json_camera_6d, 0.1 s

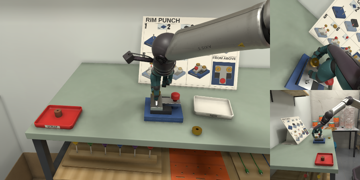R 75 13 727, 0 86 51, 7 -51 86, 38, tips 15 24 124, 25 75 126, 7 79 127, -10 40 66, -22 39 60. Camera 444, -1 -86 -50
{"arm": {"position": [0.075, 0.013, 0.727], "rotation": [-0.997, -0.033, 0.063, 0.071, -0.509, 0.858], "gripper": 0.038, "thumb": [0.015, 0.024, 0.124], "index": [0.025, 0.075, 0.126], "middle": [0.007, 0.079, 0.127], "ring": [-0.010, 0.040, 0.066], "little": [-0.022, 0.039, 0.060]}}

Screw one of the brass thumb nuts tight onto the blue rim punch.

{"arm": {"position": [0.101, 0.011, 0.733], "rotation": [-0.997, -0.032, 0.074, 0.080, -0.503, 0.861], "gripper": 0.029, "thumb": [0.015, 0.024, 0.124], "index": [0.024, 0.069, 0.125], "middle": [0.006, 0.066, 0.124], "ring": [-0.010, 0.040, 0.066], "little": [-0.021, 0.039, 0.060]}}
